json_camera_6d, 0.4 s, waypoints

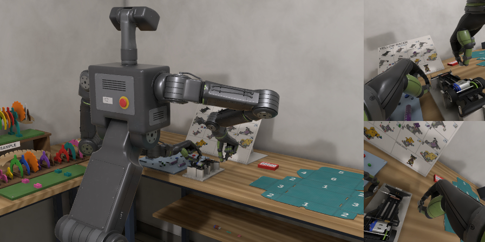R 192 168 1869, -6 95 29, 73 -16 67, 6, tips 16 31 124, 16 58 125, 7 45 64, -10 43 57, -22 41 51. L 76 169 1955, 75 61 25, -49 77 -41, 8, tips 16 -31 124, 15 -62 125, 7 -45 62, -10 -43 56, -22 -41 51. Base. Camera 664, 0 -97 -23
{"right": {"position": [0.192, 0.168, 1.869], "rotation": [-0.682, -0.251, 0.686, 0.729, -0.161, 0.666], "gripper": 0.006, "thumb": [0.016, 0.031, 0.124], "index": [0.016, 0.058, 0.125], "middle": [0.007, 0.045, 0.064], "ring": [-0.010, 0.043, 0.057], "little": [-0.022, 0.041, 0.051]}, "left": {"position": [0.076, 0.169, 1.955], "rotation": [0.442, -0.187, -0.877, -0.492, 0.767, -0.412], "gripper": 0.008, "thumb": [0.016, -0.031, 0.124], "index": [0.015, -0.062, 0.125], "middle": [0.007, -0.045, 0.062], "ring": [-0.010, -0.043, 0.056], "little": [-0.022, -0.041, 0.051]}, "base": [0.000, 0.000, 0.000]}

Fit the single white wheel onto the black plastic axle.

{"right": {"position": [0.191, 0.168, 1.869], "rotation": [-0.683, -0.252, 0.686, 0.729, -0.162, 0.665], "gripper": 0.000, "thumb": [0.016, 0.039, 0.122], "index": [0.017, 0.050, 0.123], "middle": [0.007, 0.045, 0.064], "ring": [-0.010, 0.043, 0.057], "little": [-0.021, 0.041, 0.051]}, "left": {"position": [0.084, 0.171, 1.949], "rotation": [0.442, -0.187, -0.877, -0.492, 0.767, -0.411], "gripper": 0.000, "thumb": [0.017, -0.049, 0.118], "index": [0.018, -0.046, 0.120], "middle": [0.007, -0.045, 0.062], "ring": [-0.010, -0.043, 0.056], "little": [-0.021, -0.041, 0.051]}, "base": [0.000, 0.000, 0.000]}
